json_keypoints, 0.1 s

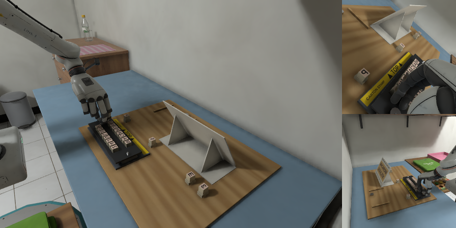R 490 -7 58, -1 0 -100, 21 -98 0, 33, tips 21 39 177, 34 93 178, 9 93 178, -14 57 94, -30 55 83. Base. Camera 295 -808 511, 51 71 -49, 82 -58 0
{"arm": {"points": [490.6, -6.8, 178.1, 484.2, 18.5, 58.0, 495.3, -33.2, 58.2], "thumb": [21.4, 39.0, 177.0], "index": [33.5, 93.1, 177.8], "middle": [8.8, 93.3, 177.6], "ring": [-14.0, 57.1, 93.5], "little": [-29.8, 54.8, 83.3]}, "base": [0.0, 0.0, 0.000]}

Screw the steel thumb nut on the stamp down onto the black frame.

{"arm": {"points": [487.9, -7.0, 178.8, 473.0, 14.8, 58.8, 503.7, -28.5, 58.8], "thumb": [20.7, 38.9, 177.0], "index": [33.5, 93.0, 177.8], "middle": [8.8, 94.5, 177.7], "ring": [-14.5, 56.8, 93.7], "little": [-29.9, 55.6, 85.0]}}
